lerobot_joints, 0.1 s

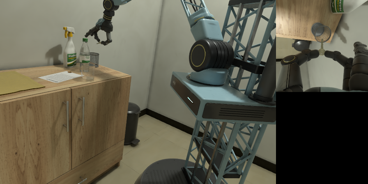R joints 76 38 35 87 -35 41 3, 565 -671 983, 23 -31 -92, 81 -47 36, 14, tips 0 -20 158, 30 106 171, 0 17 160, -30 106 171. Torso joints 412. Camera 470 762 1150, -15 -93 -34, -99 11 12
{"j1.pos": 76.0, "j2.pos": 38.5, "j3.pos": 34.9, "j4.pos": 87.2, "j5.pos": -34.6, "j6.pos": 40.6, "j7.pos": 3.1, "grip.pos": 9, "thumb_x.pos": 0.0, "thumb_y.pos": -20.4, "thumb_z.pos": 158.0, "index_x.pos": 30.3, "index_y.pos": 106.4, "index_z.pos": 170.8, "middle_x.pos": 0.0, "middle_y.pos": 17.2, "middle_z.pos": 160.3, "ring_x.pos": -30.3, "ring_y.pos": 105.9, "ring_z.pos": 170.6, "t1.pos": 412.4}

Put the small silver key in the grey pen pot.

{"j1.pos": 73.9, "j2.pos": 41.0, "j3.pos": 34.1, "j4.pos": 84.9, "j5.pos": -35.6, "j6.pos": 39.4, "j7.pos": 2.8, "grip.pos": 0, "thumb_x.pos": 0.0, "thumb_y.pos": -18.2, "thumb_z.pos": 156.9, "index_x.pos": 30.3, "index_y.pos": 106.8, "index_z.pos": 170.3, "middle_x.pos": 0.0, "middle_y.pos": 13.0, "middle_z.pos": 158.2, "ring_x.pos": -30.3, "ring_y.pos": 105.6, "ring_z.pos": 170.8, "t1.pos": 412.4}
